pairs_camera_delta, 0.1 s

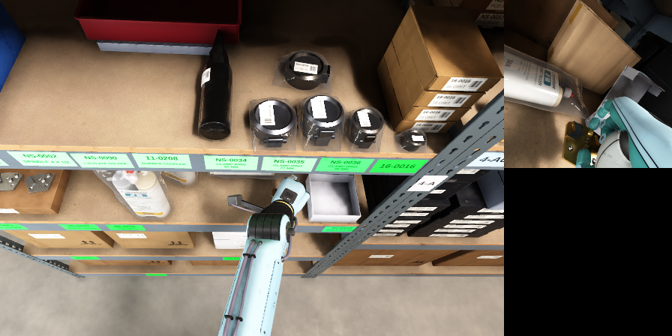R 89 83 858, 7 29 96, 47 -85 22, 18, tips 17 25 107, 17 71 108, 6 44 63, -10 43 56, -22 42 51. Camera 1766, 5 -47 -88

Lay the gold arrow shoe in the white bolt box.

position x=+58 y=-9 z=-1 rotation rx=+1.7 ry=-2.0 rz=-5.1 grip=-15 thumb thumb_x=+0 thumb_y=+8 thumb_z=-2 index index_x=+1 index_y=-8 index_z=-3 middle middle_x=+0 middle_y=+0 middle_z=+0 ring ring_x=+0 ring_y=+0 ring_z=+0 little little_x=+0 little_y=+0 little_z=+0
